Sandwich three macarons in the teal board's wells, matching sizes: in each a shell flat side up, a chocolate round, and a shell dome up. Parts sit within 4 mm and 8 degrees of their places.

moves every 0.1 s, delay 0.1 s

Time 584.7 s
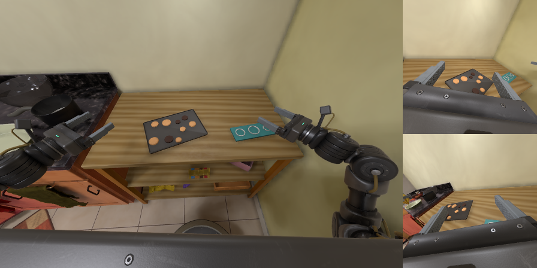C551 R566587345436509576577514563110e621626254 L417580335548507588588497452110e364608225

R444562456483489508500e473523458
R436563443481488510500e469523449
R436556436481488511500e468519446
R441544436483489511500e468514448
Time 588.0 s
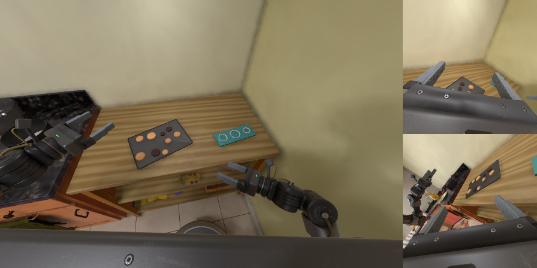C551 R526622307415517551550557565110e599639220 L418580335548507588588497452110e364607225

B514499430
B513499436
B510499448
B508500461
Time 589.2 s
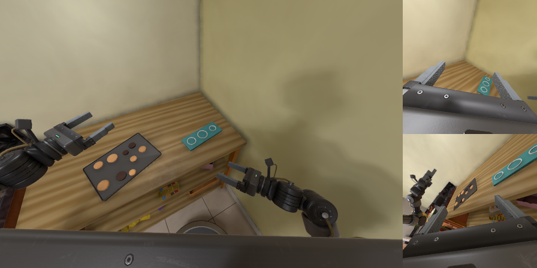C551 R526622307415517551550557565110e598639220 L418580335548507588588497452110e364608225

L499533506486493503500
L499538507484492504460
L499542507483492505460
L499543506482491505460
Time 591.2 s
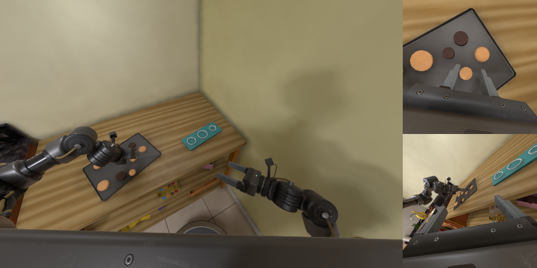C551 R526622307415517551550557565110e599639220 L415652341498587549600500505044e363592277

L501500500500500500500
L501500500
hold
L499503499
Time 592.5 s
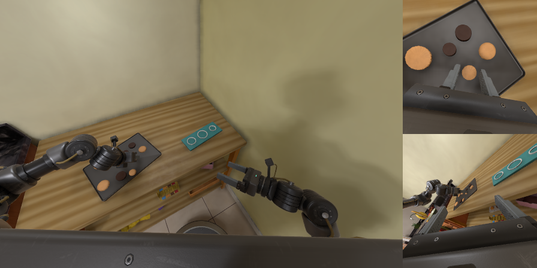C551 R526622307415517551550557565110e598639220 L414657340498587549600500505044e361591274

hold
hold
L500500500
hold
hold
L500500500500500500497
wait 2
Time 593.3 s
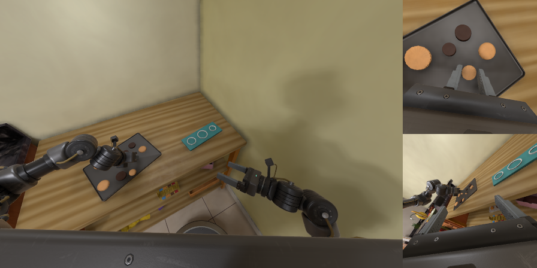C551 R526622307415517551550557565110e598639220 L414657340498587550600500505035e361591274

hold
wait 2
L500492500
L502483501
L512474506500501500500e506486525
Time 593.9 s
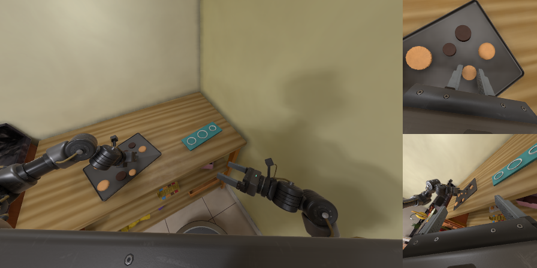C551 R526622307415517551550557565110e598639220 L414655340498587550600500505033e361591275

L524471511500502500500e514481541
L537475519500504500500e522479552
L546484523499505500500e531481556
L550492526499505500500e537482555
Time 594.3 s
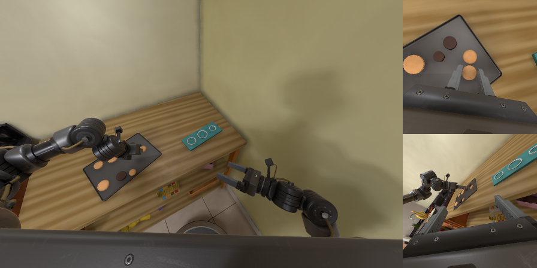C551 R526622307415517551550557565110e598639220 L425645345500587550600499501033e366584288

L551497526500505500500e540479551
L552499526500505500500e542478547
L551499525500505500500e543476542
L552499525500505500500e546475539
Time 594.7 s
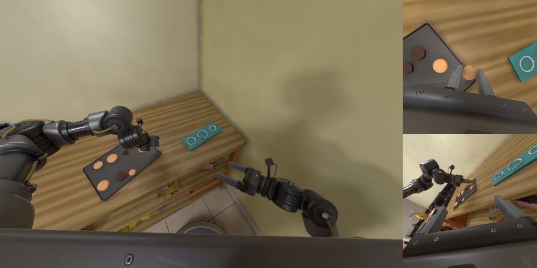C551 R526622307415517551550557565110e598639220 L445644355503587549600500494033e381576308

L551499525500505500500e546477534
L551498525500505500500
L552498525500505500500
L552499525500505500500
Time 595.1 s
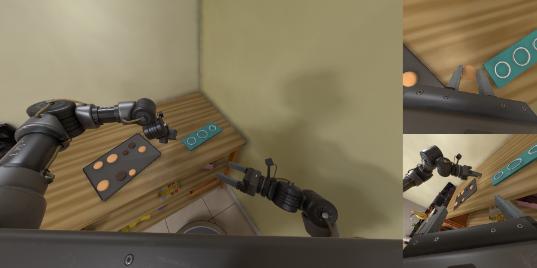C551 R526622307415517551550557565110e598639220 L465643365506587549599500487033e400568322

L552499525500505500500
L551499525501505499500
L552499525501506499500
L551499525501506500500
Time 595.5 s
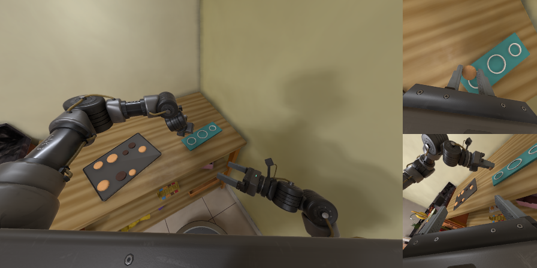C551 R526622307415517551550557565110e598639220 L486643375510587548598500481033e419569328

L551499525500505500500
L548499523500505500500
L545500521500504500500
L540501519501504500500
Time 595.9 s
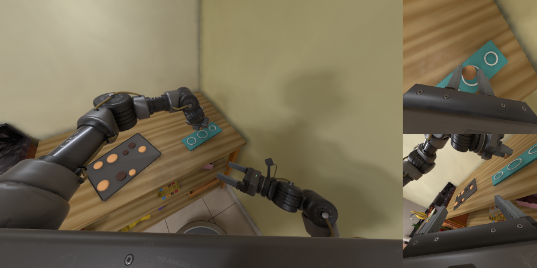C551 R526622307415517551550557565110e598639220 L506643384513587547596500473033e438568331

L535504518501504499500
L529507515
L524510512500502500500
L517514508500502500500
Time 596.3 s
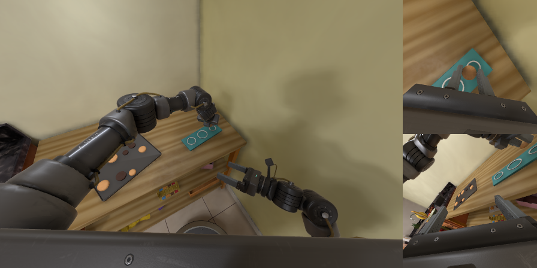C551 R526622307415517551550557565110e598639220 L520645391515587547595500469033e456568329

L510515505
L503514502
L500511501
L499506500
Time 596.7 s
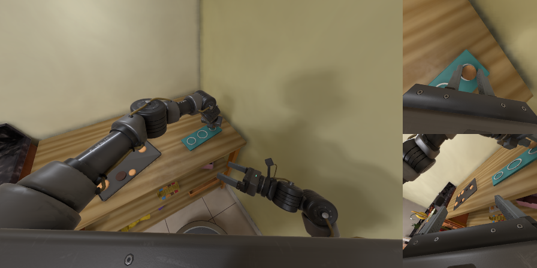C551 R526622307415517551550557565110e598639220 L524651393516587546595500468033e464571326

hold
hold
hold
L499505500
L499509500
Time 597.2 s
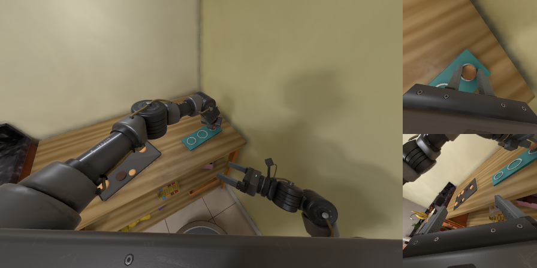C551 R526622307415517551550557565110e598639220 L524652393516587547595500468033e464572326

L500510500
L500506500500500500512
hold
hold
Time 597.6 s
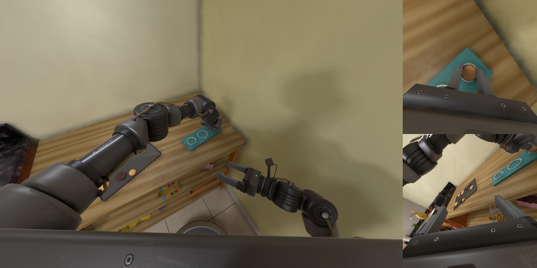C551 R526622307415517551550557565110e598639220 L524655393516587547595500468033e465574325

hold
hold
hold
L499489500
L495479498
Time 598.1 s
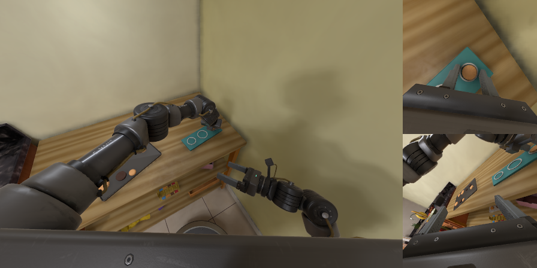C551 R526622307415517551550557565110e598639220 L523655393516587547595500468045e465574325

L480473492500498500500
L463477485499495500508
L449483480499493500500
L444492477499492500500
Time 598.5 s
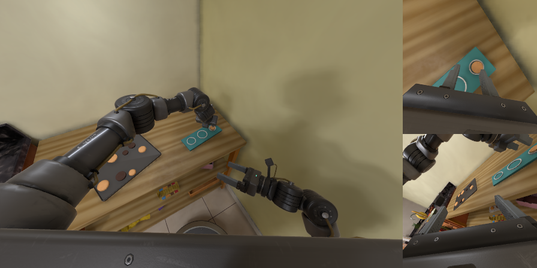C551 R526622307415517551550557565110e598639220 L514645389514587547596500472047e453570329

L442498476499491500500
L442500476498491500500
L442501476498491500500
L442501476498492500500
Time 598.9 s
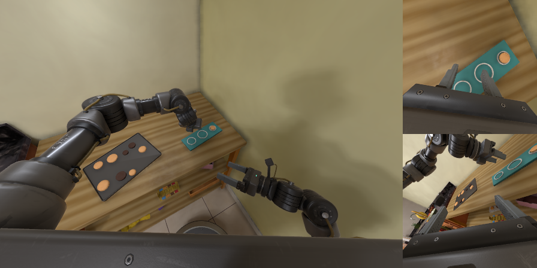C551 R526622307415517551550557565110e598639220 L491644380509588547599499483053e430570330

L441501476498491500500
L442500476498491500500e453490489
L441501475498491500500e455486487
L442500476498492500500e456482485
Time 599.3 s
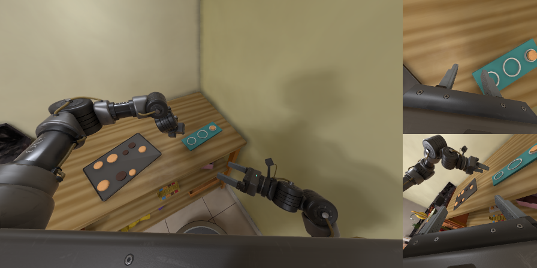C551 R526622307415517551550557565110e599639220 L469643371504588547600498495053e410569326

L442501475498491501500e455484483
L442500476498491500500e456489478
L442500476498491500500e455494474
L442500476498492500500e456496470
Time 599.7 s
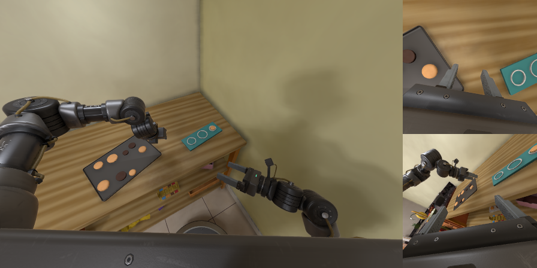C551 R526622307415517551550557565110e598639220 L445644362498589545600498507053e392564319

L443500476499492500500e457495467
L443500475499492500500
L443500475498491500500
L442500475498491500500
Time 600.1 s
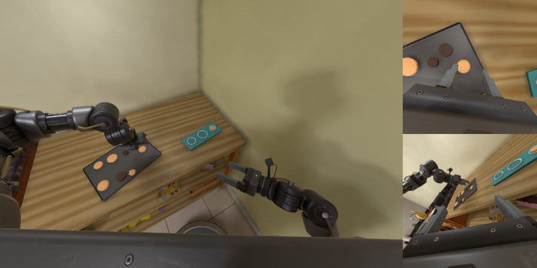C551 R526622307415517551550557565110e598639220 L423644352493590543598499518053e374562306

L442500476499491500500
L443500476499492500500
L443500476498492500500
L443500476498491500500
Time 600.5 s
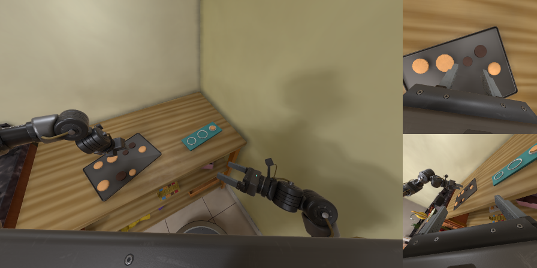C551 R526622307415517551550557565110e598639220 L400644343489591540595499530053e359560288

L443502476499491500500
L447506477499492500500
L456512481499494501500
L467517486499495501500
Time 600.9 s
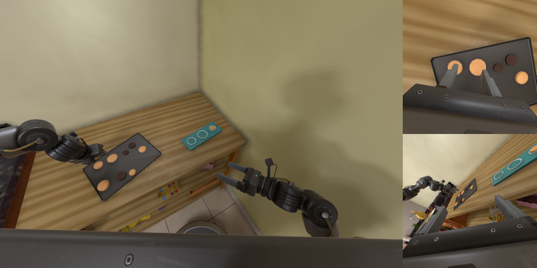C551 R526622307415517551550557565110e599639220 L376646333484592537591500541053e349558266

L482519493
L493517497
L500511500
hold
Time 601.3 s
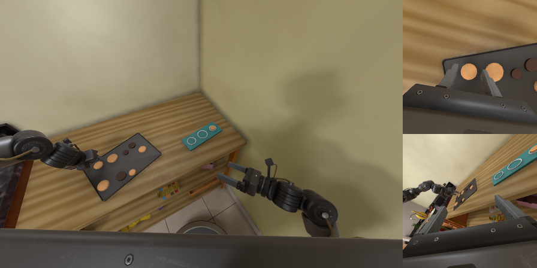C551 R526622307415517551550557565110e598639220 L371652331483592535590500543053e348559264

hold
hold
hold
L500505500
L500510500
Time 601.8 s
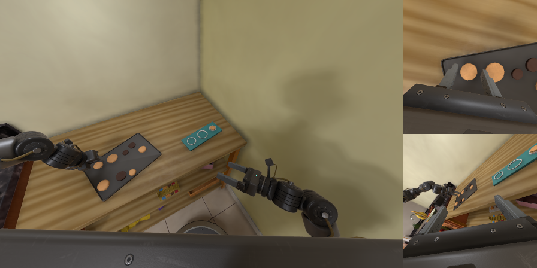C551 R526622307415517551550557565110e598639220 L371653331483592536590500543053e348559264

L500511499
L500508500
L500505500
hold
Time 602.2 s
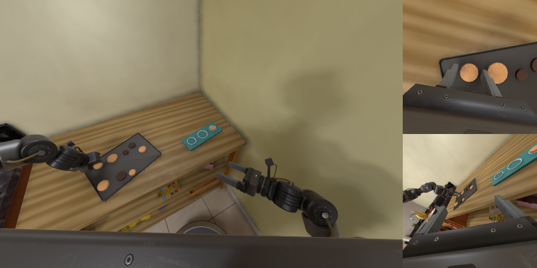C551 R526622307415517551550557565110e598639220 L371657331483592536590500543053e348561265

hold
L500499500500500500491
hold
hold
hold
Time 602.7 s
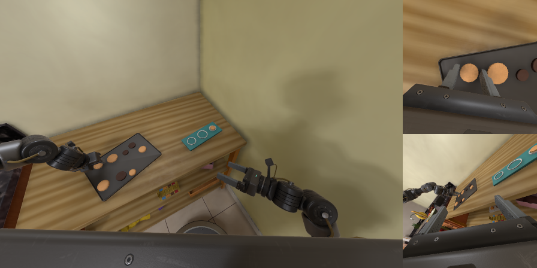C551 R526622307415517551550557565110e598639220 L371657331483592536590500543044e348561265

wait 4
L500500500500500500497
hold
hold
hold
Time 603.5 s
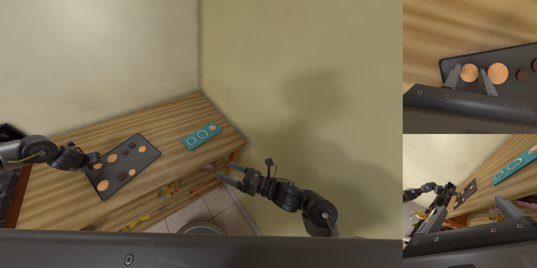C551 R526622307415517551550557565110e598639220 L371657331483592536590500543042e348561265

hold
L501493500
L503484500
L512474504500502500500
L524470508500504500500
L539475513500506500500
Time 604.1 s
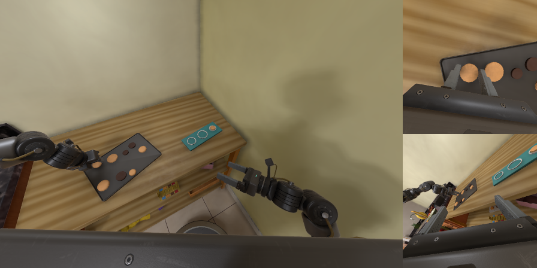C551 R526622307415517551550557565110e599639220 L374650332483592536591500542042e349559266

L549484517500507500500e513500538
L555493519500509500500
L555497519500509500500
L556500517500509500500
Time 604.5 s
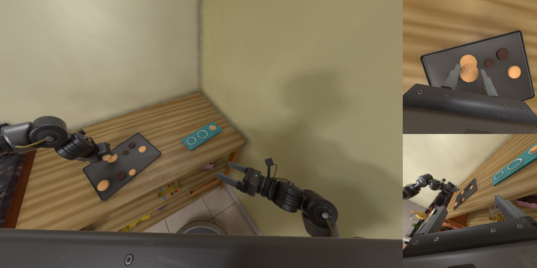C551 R526622307415517551550557565110e598639220 L390644338486592538594500534042e353559278

L555500517500508500500
L555499518500509500500
L556499518500509500500e536498546
L556499518500509500500e539492545
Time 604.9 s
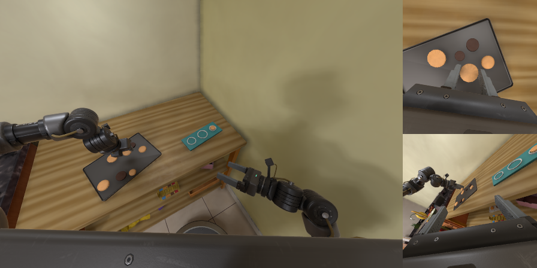C551 R526622307415517551550557565110e598639220 L413644344491592539598500522042e365562296

L555499518500509500500e542491542
L556499517499509500500e544489540
L555499517500508500500e545491536
L556498518500508500500e545495532
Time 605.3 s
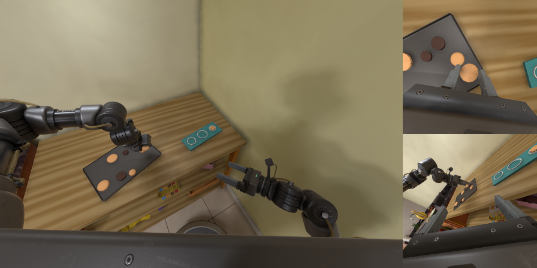C551 R526622307415517551550557565110e598639220 L435644351496592539600500510042e381559313

L555499517500509500500e543501526
L555498518500509499500e543500522
L555499517500509499500
L555499517500509500500
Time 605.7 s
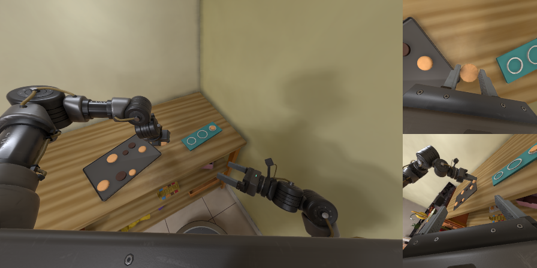C551 R526622307415517551550557565110e598639220 L457643358501592540600500498042e399558324

L555500517500509500500
L553503517500508500500
L549506516501508500500
L540513512501507500500
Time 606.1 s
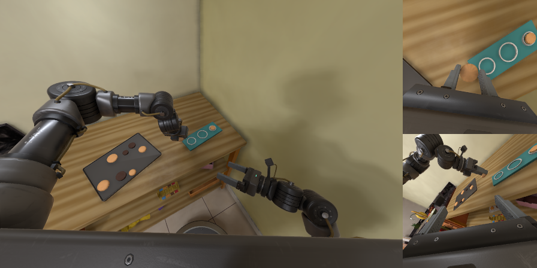C551 R526622307415517551550557565110e598639220 L479643365505592539599500486042e418559330

L529517509501505499500
L514518504
L504515501
L500509500500500500500
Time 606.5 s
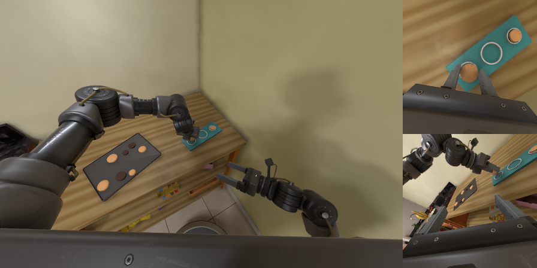C551 R526622307415517551550557565110e598639220 L491649368508592539598500479042e429564331

hold
hold
hold
L499504500
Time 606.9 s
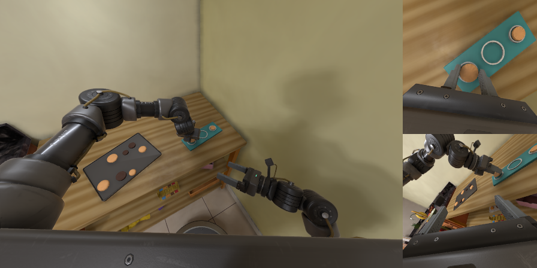C551 R526622307415517551550557565110e598639220 L491652368508592539598500479042e429566331

L499509499
L499509499
L500506500500500500512
hold
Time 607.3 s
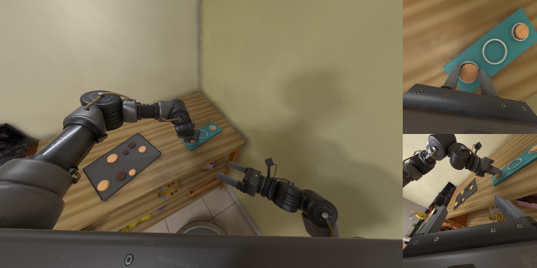C551 R526622307415517551550557565110e598639220 L491654368508592539598500479042e429567330

hold
hold
hold
hold
L499490499
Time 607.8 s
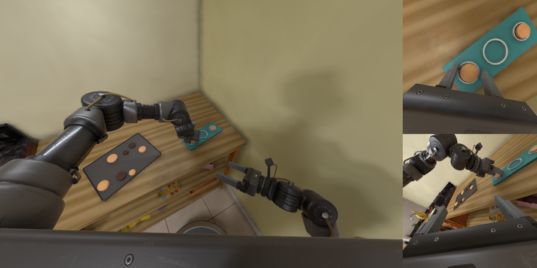C551 R526622307415517551550557565110e598639220 L491655368508592539598500479054e429568330

L495480498
L481474495500498500500
L465476491500495500508
L451483488501493500500
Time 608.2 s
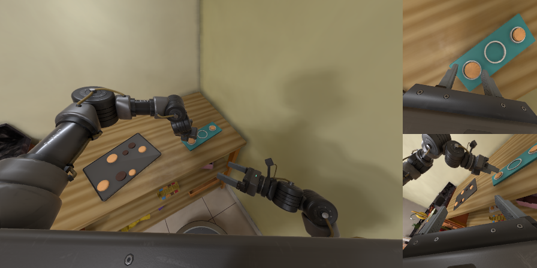C551 R526622307415517551550557565110e598639220 L486648367508592539598500481054e426564331

L444491485501492500500
L441497484500492500500
L442499485500492500500
L442500485500492500500
